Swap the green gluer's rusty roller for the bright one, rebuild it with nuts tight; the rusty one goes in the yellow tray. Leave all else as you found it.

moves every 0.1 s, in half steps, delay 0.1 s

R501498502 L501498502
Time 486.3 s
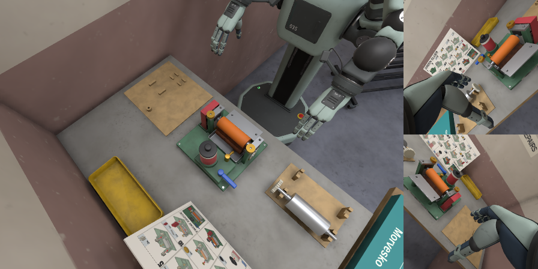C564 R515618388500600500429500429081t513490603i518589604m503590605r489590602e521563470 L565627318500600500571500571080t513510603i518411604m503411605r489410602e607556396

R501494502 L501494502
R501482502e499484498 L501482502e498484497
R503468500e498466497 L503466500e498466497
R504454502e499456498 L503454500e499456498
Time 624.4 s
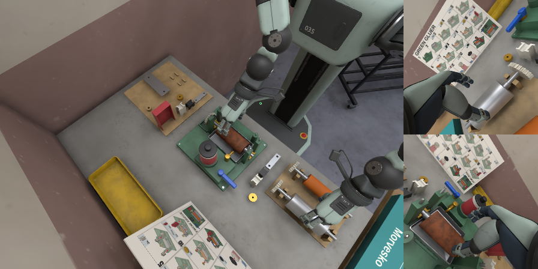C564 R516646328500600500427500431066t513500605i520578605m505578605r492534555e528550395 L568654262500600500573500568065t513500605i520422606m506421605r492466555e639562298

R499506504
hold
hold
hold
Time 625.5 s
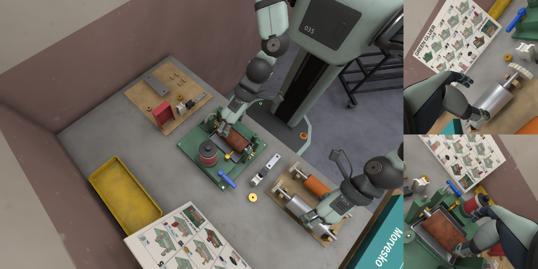C564 R516648328500600500427500431066t513500605i520578605m505578605r492534555e528552394 L568653262500600500573500568065t513500605i520422606m506421605r492466555e639562298

R500500503
R502512504
R503526503
R501538501
R501546501
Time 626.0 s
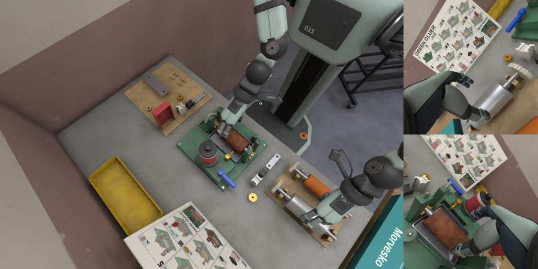C564 R516652328500600500428500431066t513500605i520578605m505578605r492534555e527555391 L568653262500600500573500568065t513500605i520422606m506421605r492466555e639562298

R500548503
R500548503
R500542503
R500532503
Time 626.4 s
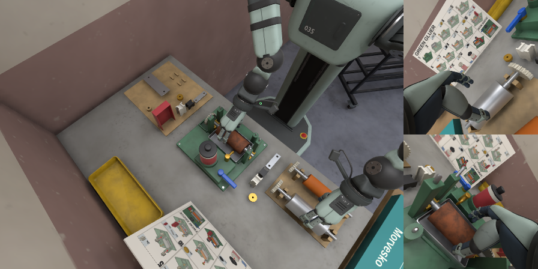C564 R516662328500600500427500431066t513500605i520578605m505578605r492534555e526560388 L568654262500600500573500568065t513500605i520422606m506421605r492466555e639562298

R500516503
R502504504
hold
hold
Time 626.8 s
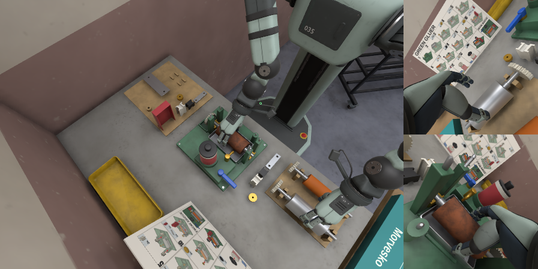C564 R516666328500600500427500431066t513500605i520578605m505578605r492534555e526563386 L568654262500600500573500568065t513500605i520422606m506421605r492466555e639562298

Rt500502500i499498500m500498500
Rt500505500i499494500m500495500
hold
Rt500505500i500495500m500495500
Rt500505500i500495500m500495500
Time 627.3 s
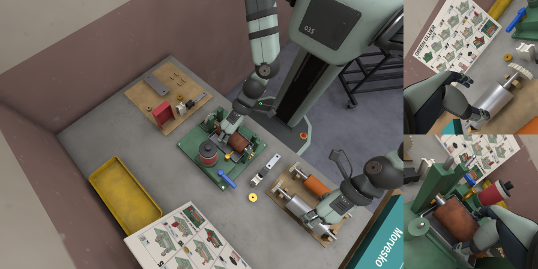C564 R516666328500600500427500431058t513503605i520574605m505574605r492534555e526563386 L568653262500600500573500568065t513500605i520422606m506421605r492466555e639562298

Rt500505500i500495500m500495500
Rt500504500i501500500m500500499
Rt500501500i500499500m500499500
Rt501516499i499492500m500492499r500500499
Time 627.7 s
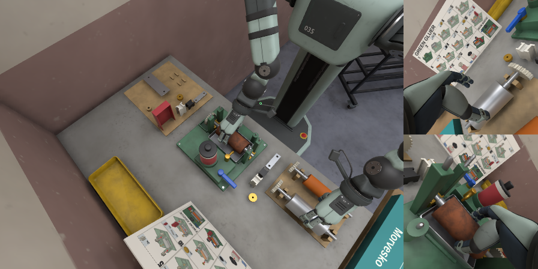C564 R516666328500600500427500431052t513508605i520572605m505572605r492534555e526563386 L568654262500600500573500568065t513500605i520422606m506421605r492466555e639562298

Rt502531493i499483498m500483496r500500498
R500498503t503541487i498477496m499478494
R500492503r500500498
R500484503t504541485i498476495m499477493r500500498
R499470501r500500498e496486510
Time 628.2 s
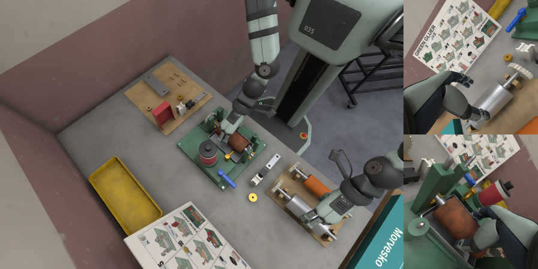C564 R516666328500600500427501431047t513511605i519570605m505570605r492534553e526563386 L568654262500600500573500568065t513500605i520422606m506421605r492466555e639562298

R499452501r500500498e498476517
R500436503e504466523
R503422503r500500498e510458528
R501414501
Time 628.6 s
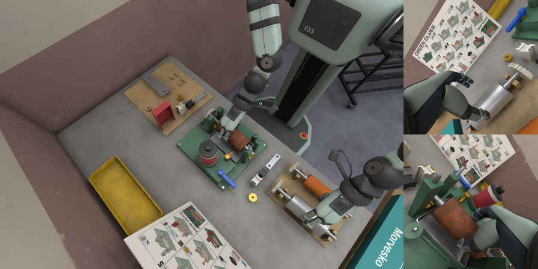C564 R516658328500600500428500431047t513510605i519570605m505570605r492534551e526558389 L568654262500600500573500568065t513500605i520422606m506421605r492466555e640561298

R499414501499502501500t503541485r500500498
R487402499495502506500
R473394494489500512500
R439406484486500515500r500501499
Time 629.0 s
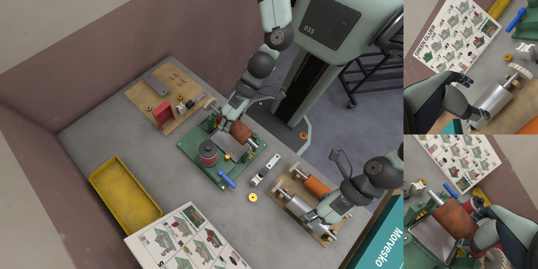C564 R515640327498600499427498432047t513510605i519570605m505570605r492534548e529547397 L568654262500600500573500568065t513500605i520422606m506421605r492466555e640562298

R408434472486502515500
R385468465485502516500
R380498462485500516500
R381520463484500518500m500478494r499501499
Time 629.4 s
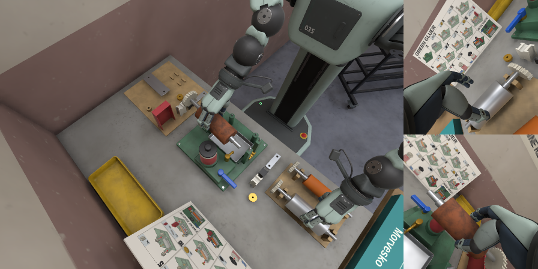C564 R493627319486598488428481433047t513510605i519569605m505569605r492535548e524548400 L568654262500600500573500568065t513500605i520422606m506421605r492466555e639562298

R387532463484500518500
R393544466488500513500
R398552466490500510500
R408562469
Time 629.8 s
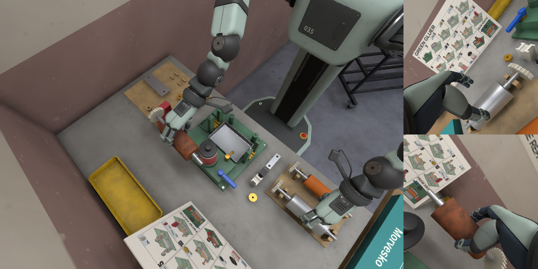C564 R471635311477595480430469436047t513509605i520569605m505569605r491536547e517560395 L568654262500600500573500568065t513500605i520422606m506421605r492466555e640562298

R424566473
R453558483
R480540492
R496514499
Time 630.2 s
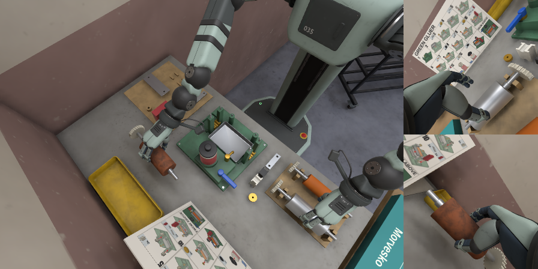C564 R453651305475594478430467437047t513509605i520569605m505569605r491536547e512582388 L568654262500600500573500568065t513500605i520422606m506421605r492466555e640561298

R503498503
hold
hold
hold
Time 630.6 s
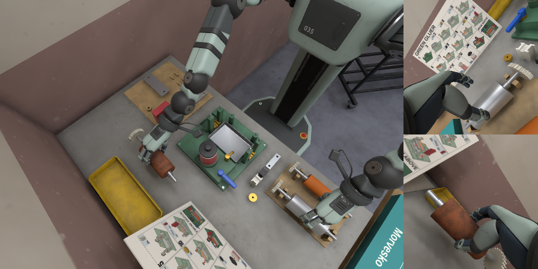C564 R453653305475594478430466437047t513509605i520568605m505569605r491536547e512583388 L568654262500600500573500568065t513500605i520422606m506421605r492466555e640562298

hold
hold
R504490504
hold
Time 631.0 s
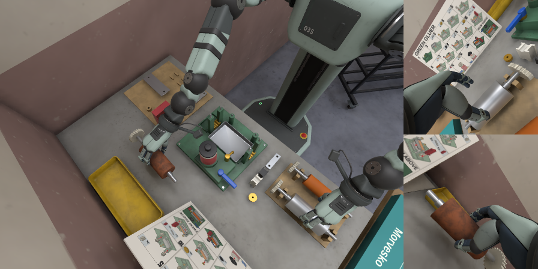C564 R452653305475594478430466437047t513509605i520568605m505569605r491536547e512583387 L568654262500600500573500568065t513500605i520422606m506421605r492466555e640562298

hold
hold
B503500500
B510500500
B521500500
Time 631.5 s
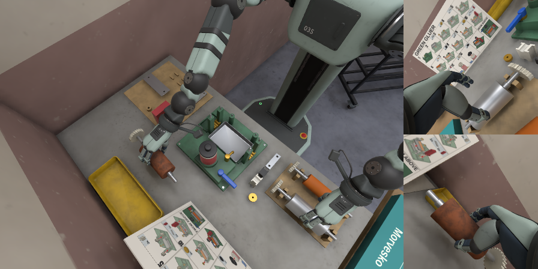C564 R453653304475594477430466437047t513509605i520568605m505569605r491536547e512583387 L568653262500600500573500568065t513500605i520422606m506421605r492466555e640562298

B531500500
B538500500
R499498501 B544500500
B546500500
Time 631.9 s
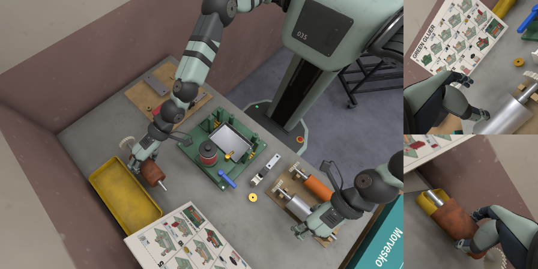C564 R442653294475594478430466437047t513509605i520568605m505568605r491536547e499584375 L557654252500600500573500568065t513500605i520422606m506421605r492466555e626562286

B544500500
B540500499
B534500499
B526500500
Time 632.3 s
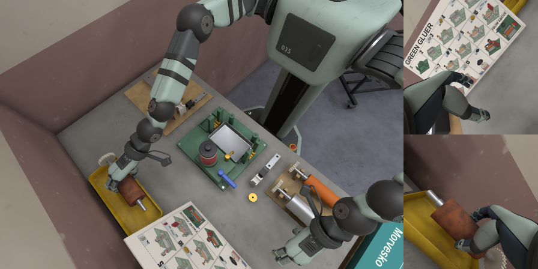C564 R428653282475594478430466437047t513509605i520568605m505568605r491536547e486583364 L543654239500600500573500568065t513500605i520422606m506421605r492466555e614561274

B515500500
hold
hold
hold
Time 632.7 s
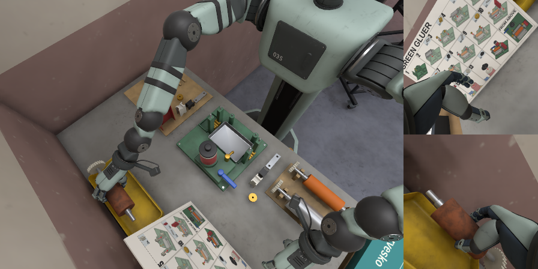C564 R424653278475594478430466437047t513509605i520568605m505568605r491536547e483582361 L539654235500600500573500568065t513500605i520422606m506421605r492466555e612561272

hold
hold
hold
hold
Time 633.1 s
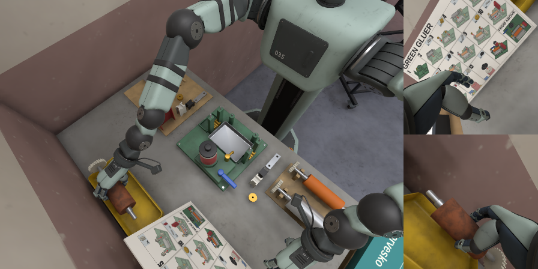C564 R424653278475594478430466437047t513509605i520568605m505568605r491536547e483583361 L539654236500600500573500568065t513500605i520422606m506421605r492466555e611562272

hold
hold
hold
R504504496
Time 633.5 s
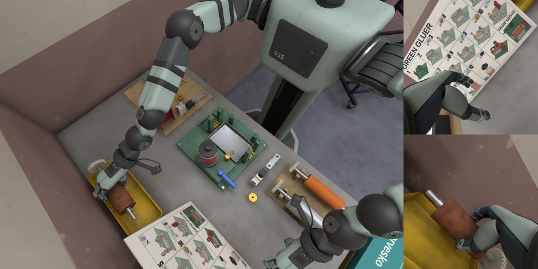C564 R424653278475594477430466437047t513509605i520568605m505568605r491536547e483583361 L539653236500600500573500568065t513500605i520422606m506421605r492466555e611562272

R507516490500498500500
R507526495
R503528503
R503532506
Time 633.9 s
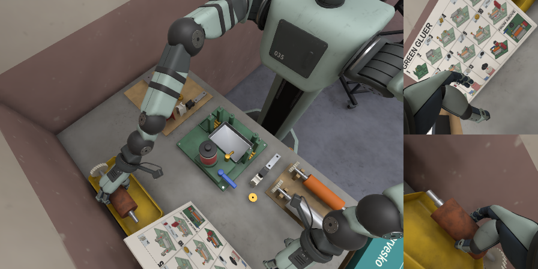C564 R424658276475594478431467436047t512509605i520568605m505568605r491536547e484589359 L539654235500600500573500568065t513500605i520422606m506421605r492466555e611562272

R503536506
R502536504
R503534503
R504526504
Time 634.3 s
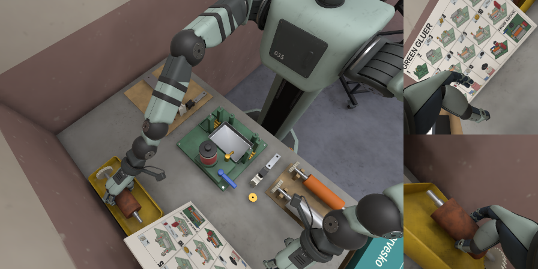C564 R424667276475594478431467436047t512509605i520568605m505568605r491536547e484595358 L539654236500600500573500568065t513500605i520422606m506421605r492466555e611561272

R503516506
R503504506
R503496506499498501500
R503498506
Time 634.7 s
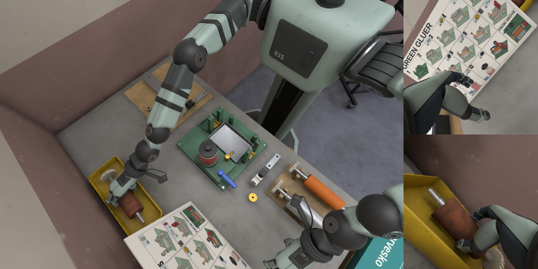C564 R424672276475594477431466437047t512509605i520568605m505568605r491536547e485600358 L539654236500600500573500568065t513500605i520422606m506421605r492466555e611561272

hold
R503492506
hold
hold
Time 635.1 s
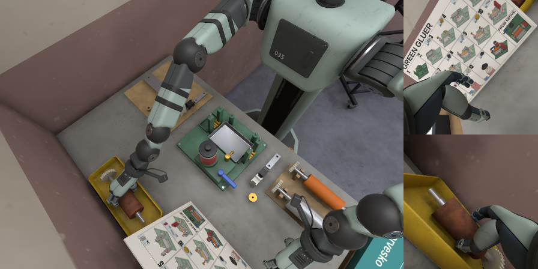C564 R425672276475594477431466436047t513509605i519568605m505568605r491536547e485600358 L539654235500600500573500568065t513500605i520422606m506421605r492466555e611562272

hold
R503492506
hold
hold
hold
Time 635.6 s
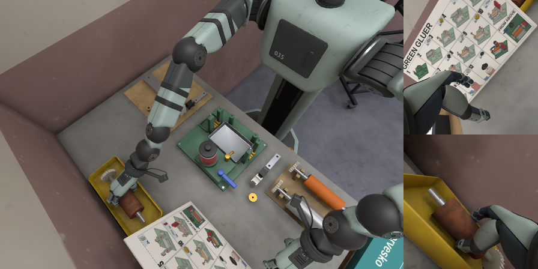C564 R425672276475594477431466436047t513509605i519568605m505568605r491536547e485599358 L539654235500600500573500568065t513500605i520422606m506421605r492466555e611562272

Rt504542486i499479496m499481494
R502496504t502521497i500490499m500490498
Rt500499500i499500500m500499500
Ri499501500m500501500
hold
Rt500501500i500501500m500501500
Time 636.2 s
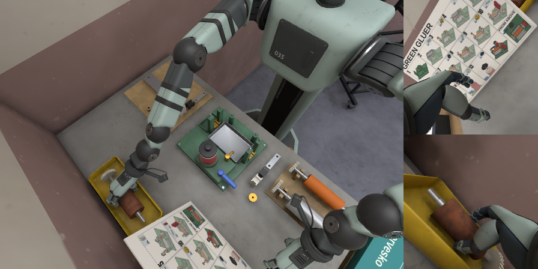C564 R425671276474594477431465436051t513506605i519569605m505569606r491536547e485600358 L539653236500600500573500568065t513500605i520422606m506421605r492466555e611562272

R503500506t500500499i500502500m500501500
Rt500496499i500505500m500505500r500500501
Rt500493500i501509500m500509500r500499504
Ri501509500m500510499r501498505
